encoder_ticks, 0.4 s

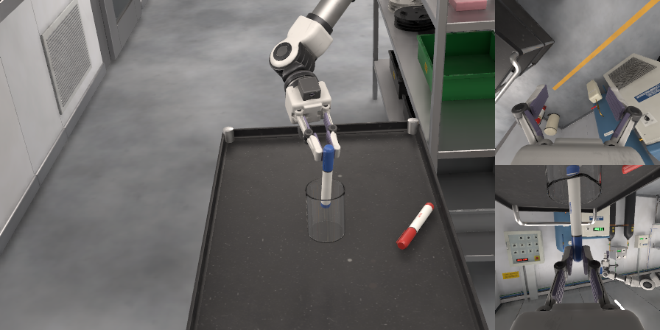R joints 137 57 83 34 -60 -124, 587 -445 1032, 46 81 -36, -87 50 0, 16. L joints 134 0 50 0 -83 0, 680 247 1177, 0 0 -100, 0 100 0, 96. Torso joints 653. Camera 1316 248 1613, -54 -67 -51, -74 66 -8
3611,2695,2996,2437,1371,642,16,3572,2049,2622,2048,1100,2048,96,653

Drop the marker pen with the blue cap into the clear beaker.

3526,2681,2978,2500,1356,559,0,3573,2049,2624,2048,1100,2047,96,653
